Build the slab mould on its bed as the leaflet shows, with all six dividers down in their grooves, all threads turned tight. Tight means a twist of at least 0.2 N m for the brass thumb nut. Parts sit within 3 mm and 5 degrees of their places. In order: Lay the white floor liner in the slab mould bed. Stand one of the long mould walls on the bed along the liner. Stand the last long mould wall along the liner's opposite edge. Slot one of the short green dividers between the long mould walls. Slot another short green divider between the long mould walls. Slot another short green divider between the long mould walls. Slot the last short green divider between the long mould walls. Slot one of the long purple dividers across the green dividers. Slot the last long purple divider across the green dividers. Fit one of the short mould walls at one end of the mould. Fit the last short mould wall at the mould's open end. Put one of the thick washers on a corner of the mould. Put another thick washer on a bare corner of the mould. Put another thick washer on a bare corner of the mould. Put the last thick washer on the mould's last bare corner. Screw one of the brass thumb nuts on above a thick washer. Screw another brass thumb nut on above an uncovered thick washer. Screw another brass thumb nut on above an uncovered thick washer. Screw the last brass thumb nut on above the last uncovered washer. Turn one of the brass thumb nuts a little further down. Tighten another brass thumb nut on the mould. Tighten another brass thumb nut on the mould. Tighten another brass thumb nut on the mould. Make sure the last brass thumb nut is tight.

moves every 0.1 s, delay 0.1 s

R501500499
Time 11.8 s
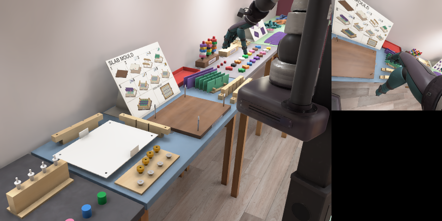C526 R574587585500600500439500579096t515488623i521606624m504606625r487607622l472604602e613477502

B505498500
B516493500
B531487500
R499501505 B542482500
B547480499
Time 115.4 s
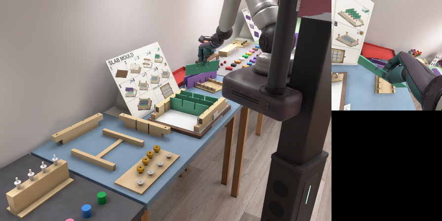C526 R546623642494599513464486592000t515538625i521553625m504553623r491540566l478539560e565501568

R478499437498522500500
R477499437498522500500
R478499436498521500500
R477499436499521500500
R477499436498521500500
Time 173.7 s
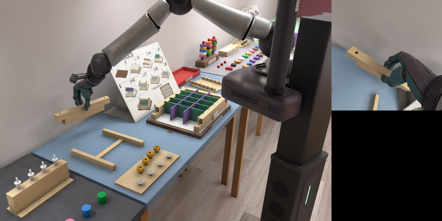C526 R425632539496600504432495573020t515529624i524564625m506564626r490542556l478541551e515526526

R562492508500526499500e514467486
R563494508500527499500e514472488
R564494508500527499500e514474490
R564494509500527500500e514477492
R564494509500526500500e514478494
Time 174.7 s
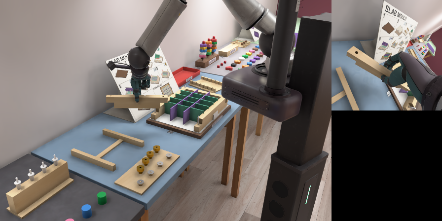C526 R480627548500600505506495600020t515529624i524564625m506564626r490542556l478541551e528503520

R564494509500527499500e514485504
R563495509500527500500e514486505
R563498509500526500500e513489506
R560503508500525500500e509493507
R547513506499519499500e499502506
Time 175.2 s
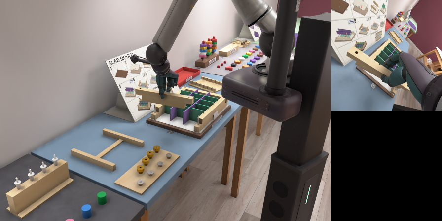C526 R504626552501600505541495591020t515529624i524564625m506564626r490542556l478541551e535497522

R531519503499513499500
R516517501
hold
hold
hold
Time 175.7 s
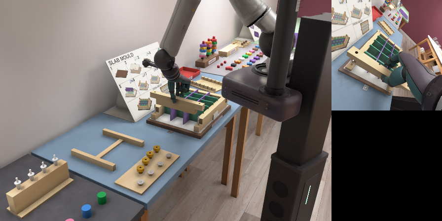C526 R512632553502600504551496586020t515529624i524564625m506564626r490542556l478541551e532500523

R501499500
hold
hold
R501500500
R500500500
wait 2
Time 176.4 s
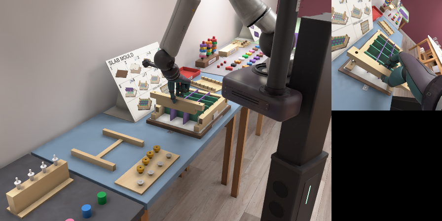C526 R511632553503600504551496586020t515529624i524564625m506564626r490542556l478541551e532500523

hold
R502504500499500501500
R503509501497500501500
R503511501
R502510501
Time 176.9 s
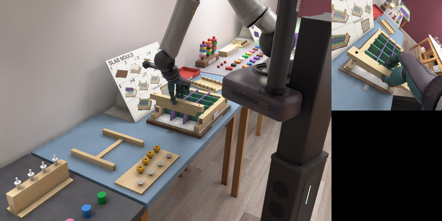C526 R512635553502600501551498586020t515529624i524564625m506564626r490542556l478541551e531502525

R501506500
hold
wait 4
R502498499t500513496r500501499
hold
hold
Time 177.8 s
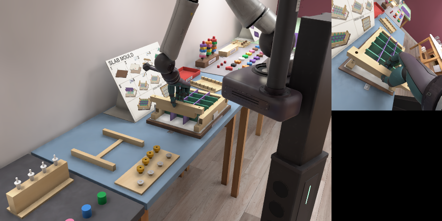C526 R512637553502600501551498586020t515529624i524564625m506564626r490543556l478541551e530503525

hold
R502506500
R501512500500501499500
R501515500
R501513500
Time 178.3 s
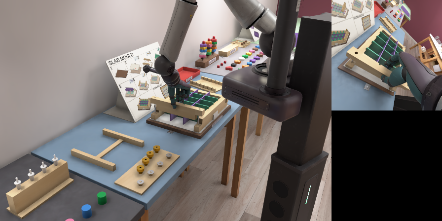C526 R512640553503600501552498586020t514529624i524564625m506564626r490543556l478541551e527506525

hold
hold
hold
hold
R501504500
R501508499
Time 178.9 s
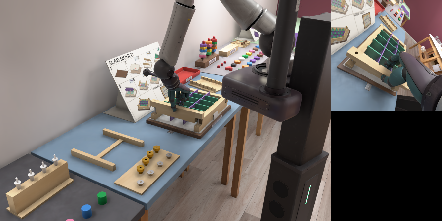C526 R512642553503600501552498586020t514529624i524564625m506564626r490543556l478541551e526508525

R501510499499501500500
R501509500
R501505500
hold
hold
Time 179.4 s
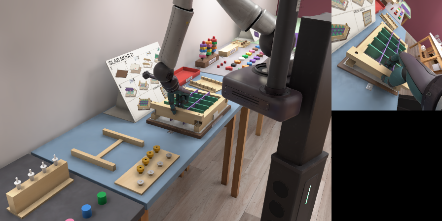C526 R512645553503600500553498585019t514529624i524563625m506564625r490543556l478541551e524510526

hold
R501501500
R501500500
R501500501t503513497
hold
R500500501
R500501500
R501501501
R503501500
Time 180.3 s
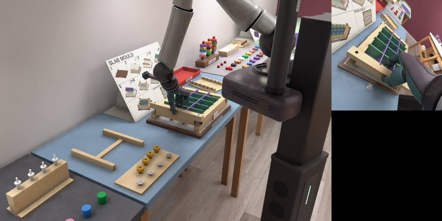C526 R512646554503600500552499585020t514529624i524563625m506564626r490543556l478541551e524510526

hold
R502501499
R501501499
R501501499
hold
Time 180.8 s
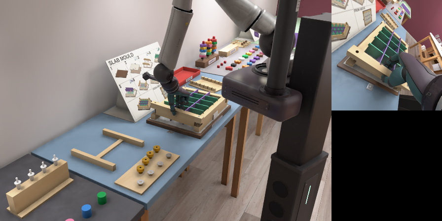C526 R512646553503600500552498585020t515529624i524563625m506564626r490543556l478541551e523511526

hold
R501497500499500499500
R501494500498500498500
R501492500498500497500
R501493500498500497500
